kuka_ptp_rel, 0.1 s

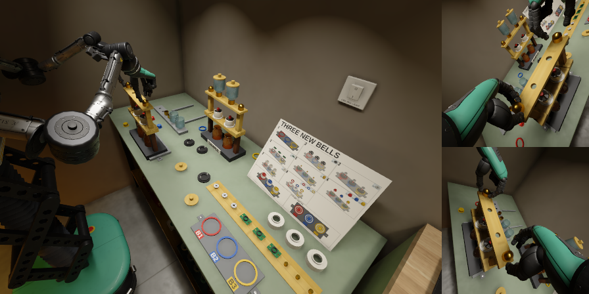R joints 63 28 -56 98 56 -75 15, 519 -5 1081, 1 0 -100, 74 67 0, 40, tips 15 19 124, 24 75 125, 6 75 125, -10 40 66, -21 39 60. L joints 35 43 -21 106 55 -80 0, 519 224 1055, 1 1 -100, -87 49 0, 19, tips 15 -27 124, 24 -61 125, 7 -62 125, -10 -43 56, -22 -41 51. Torso joints 360. Base. Camera 305 -808 1443, 48 61 -62, 80 -59 4

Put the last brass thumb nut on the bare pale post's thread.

R: PTP_REL {A1 -0.42, A2 0.10, A3 -0.16, A4 -0.03, A5 -0.27, A6 0.43, A7 -0.09}
R: GRIP(40.6)
L: GRIP(4.5)
L: SET_thumb({thumb_x -0.1, thumb_y 2.5, thumb_z 1.0})
L: SET_index({index_x 0.0, index_y -1.0, index_z 0.7})
L: SET_middle({middle_x 0.2, middle_y -1.3, middle_z 0.3})
